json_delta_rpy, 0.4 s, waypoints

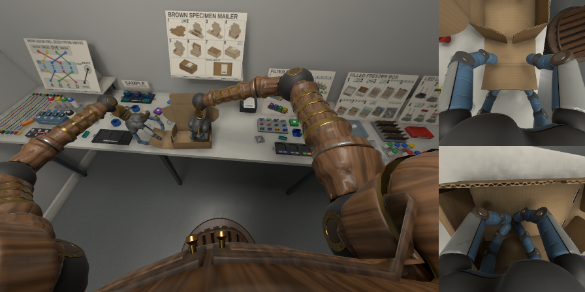R 702 41 15, 1 13 -99, 79 61 9, 13, tips 0 -15 172, 18 -1 175, 0 18 175, -14 -1 172. L 715 299 61, -6 -50 -87, -77 -53 36, 90, tips 0 55 179, 55 0 179, 0 -55 179, -55 0 179. Base. Head -8 56. Camera 104 -8 765, 56 -8 -83, -14 -99 0

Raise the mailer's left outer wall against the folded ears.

{"right": {"position": {"x": -1.1, "y": 0.1, "z": -14.8}, "rotation": {"roll": 0.2, "pitch": 0.2, "yaw": 0.0}, "grip": 0.14, "thumb": {"thumb_x": 0.0, "thumb_y": -9.8, "thumb_z": 6.0}, "index": {"index_x": 4.3, "index_y": 0.6, "index_z": 2.4}, "middle": {"middle_x": -1.0, "middle_y": 4.2, "middle_z": 2.9}, "ring": {"ring_x": -9.0, "ring_y": 1.0, "ring_z": 5.0}}, "left": {"position": {"x": -1.4, "y": -24.6, "z": -14.5}, "rotation": {"roll": -0.2, "pitch": 0.1, "yaw": -0.1}, "thumb": {"thumb_x": 0.0, "thumb_y": 0.4, "thumb_z": 0.0}, "index": {"index_x": 0.1, "index_y": 0.0, "index_z": -0.1}, "middle": {"middle_x": 0.1, "middle_y": -0.1, "middle_z": 0.0}, "ring": {"ring_x": 0.2, "ring_y": 0.2, "ring_z": -0.1}}, "base": {"forward": 0.0, "left": -0.1, "turn_left": 0.0}}
